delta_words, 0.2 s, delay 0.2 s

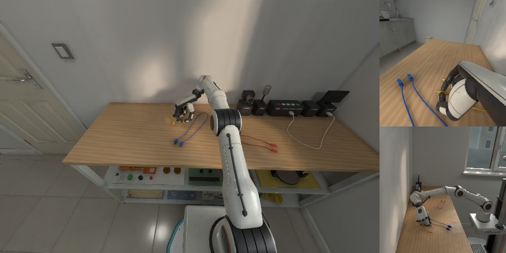R -42 591 624, -3 86 -51, -100 1 7, 0, tips 25 52 154, 26 79 156, 9 63 89, -14 60 80, -31 59 73. Base. Camera 614, 0 71 71, 100 0 0

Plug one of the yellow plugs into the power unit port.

R left 1 up 24 near 1 tipaway 0t500504498i501496498m500500500r500501500l501500500 B500500500
